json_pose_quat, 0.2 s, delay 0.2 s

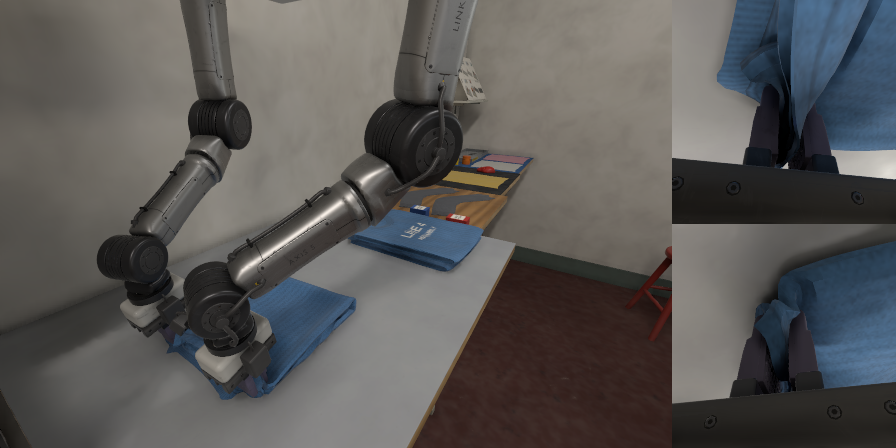R 225 -162 819, -22 0 -98, -97 -3 22, 10. L 218 36 819, -23 -1 -97, -97 -2 23, 11. Base. Camera 461 371 1232, -76 -54 -37, -58 81 0
{"right": {"position": [0.225, -0.162, 0.819], "rotation": [0.079, 0.713, -0.692, -0.079], "gripper": 0.010}, "left": {"position": [0.218, 0.036, 0.819], "rotation": [0.085, 0.711, -0.694, -0.078], "gripper": 0.011}, "base": [0.000, 0.000, 0.000]}

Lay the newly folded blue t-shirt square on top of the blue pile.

{"right": {"position": [0.222, -0.164, 0.825], "rotation": [0.074, 0.714, -0.693, -0.072], "gripper": 0.006}, "left": {"position": [0.214, 0.039, 0.826], "rotation": [0.076, 0.712, -0.694, -0.073], "gripper": 0.006}}
